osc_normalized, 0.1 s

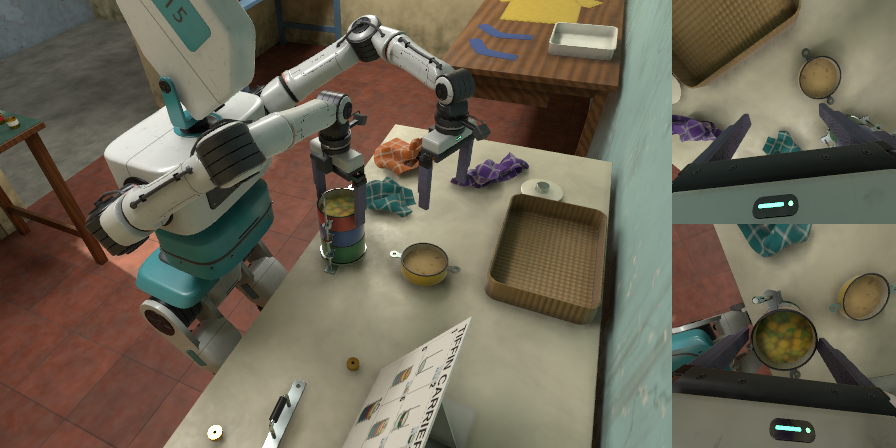R 318 127 148, 0 0 -100, 92 -39 0, 128. L 528 254 168, 0 0 -100, -36 -93 0, 128. Base. Camera 737 -621 855, -38 65 -66, 89 45 -6

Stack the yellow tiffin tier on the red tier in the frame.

[-0.001, -0.001, 0.087, 0.000, 0.000, 0.000, -1.00, 0.000, 0.000, 0.000, 0.000, 0.000, 0.000, -0.99, 0.000, 0.000, 0.000]
